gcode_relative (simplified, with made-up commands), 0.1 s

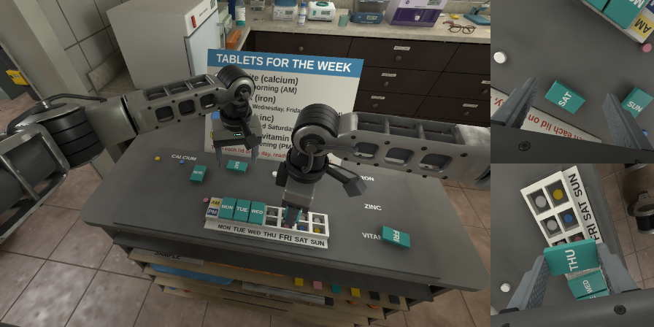R 392 -39 91, -1 0 -100, -99 15 1, 55. L 512 110 85, 0 0 -100, -33 94 0, 76. Base. Camera 118 15 507, 67 13 -73, 18 -98 0

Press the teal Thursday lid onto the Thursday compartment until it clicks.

T1 G91 G1 X1.2 Y11.6 Z-6.6 A-0.2 B0.1 C2.8 S44.9
T2 G91 G1 X10.4 Y3.3 Z-6.3 A0.0 B0.2 C-6.0 S75.7
